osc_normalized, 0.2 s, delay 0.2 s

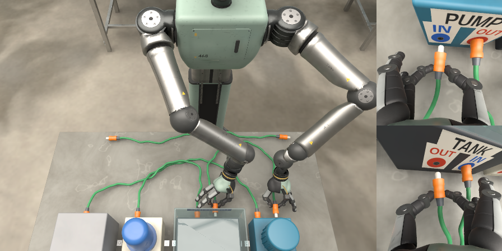R 561 7 54, 56 -32 -76, 0 -92 39, 16, tips 0 -18 143, 23 83 143, 0 17 145, -23 79 145. L 561 262 58, 53 0 -85, -1 -100 0, 17, tips 0 18 144, 23 -76 146, 0 -17 146, -23 -76 146. Base. Camera 886 -91 1286, -50 -2 -86, -1 100 -1

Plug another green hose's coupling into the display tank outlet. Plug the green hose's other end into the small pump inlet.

[0.000, 0.000, 0.000, 0.000, 0.000, 0.000, 0.97, 0.000, 0.000, 0.000, 0.000, 0.000, 0.000, 0.000, 0.000, 0.000, 0.000, 0.000, 0.000, 0.000, 0.000, 0.000, 0.000, 0.000, 0.000, 0.96, 0.000, 0.000, 0.000, 0.000, -0.015, -0.004, 0.000, 0.000, 0.000, 0.000, -0.013, -0.008, 0.000, 0.000, 0.000]
